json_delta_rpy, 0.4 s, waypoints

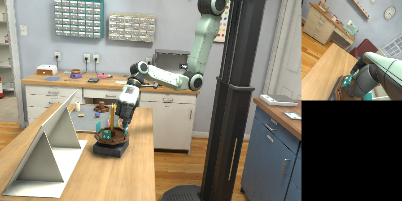R 525 276 147, 15 7 -99, 38 91 12, 23, tips 19 27 149, 19 86 151, 8 52 87, -13 49 78. Base. Camera 639 1329 601, -19 -93 -31, -98 18 6

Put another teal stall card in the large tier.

{"arm": {"position": {"x": -0.1, "y": -1.4, "z": -6.8}, "rotation": {"roll": 0.6, "pitch": -0.4, "yaw": 0.0}, "grip": 0.17, "thumb": {"thumb_x": 0.1, "thumb_y": 1.8, "thumb_z": -0.2}, "index": {"index_x": 0.3, "index_y": -1.3, "index_z": -0.5}, "middle": {"middle_x": -0.2, "middle_y": 0.5, "middle_z": -1.1}, "ring": {"ring_x": 0.0, "ring_y": 0.0, "ring_z": -0.4}}, "base": {"forward": 0.2, "left": 0.0, "turn_left": 0.0}}
